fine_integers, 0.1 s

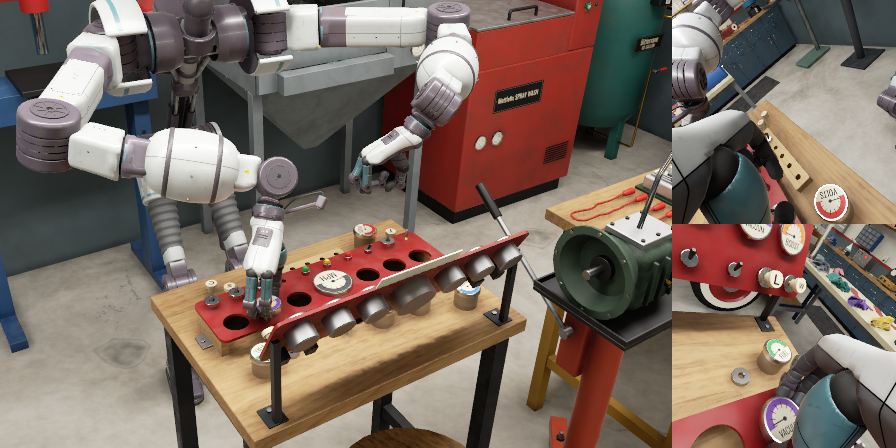R 787 -110 888, 1 0 -100, 71 -70 1, 50, tips 21 22 153, 34 93 155, 9 93 154. L 631 240 982, 1 -1 -100, 16 99 -1, 16, tips 24 -33 134, 26 -83 135, 9 -54 93. Base. Camera 1916 -585 1806, -75 42 -51, 47 88 3
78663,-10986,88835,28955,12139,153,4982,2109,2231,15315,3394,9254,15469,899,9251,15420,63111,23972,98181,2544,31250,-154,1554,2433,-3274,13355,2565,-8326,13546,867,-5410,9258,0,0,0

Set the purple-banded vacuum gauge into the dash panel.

78663,-10987,88735,28948,12135,148,3505,2309,3431,15115,3294,8554,15369,899,8751,15320,63175,22974,97881,2544,31251,-155,1552,2446,-3249,13281,2573,-8311,13555,868,-5421,9250,-2,11,2
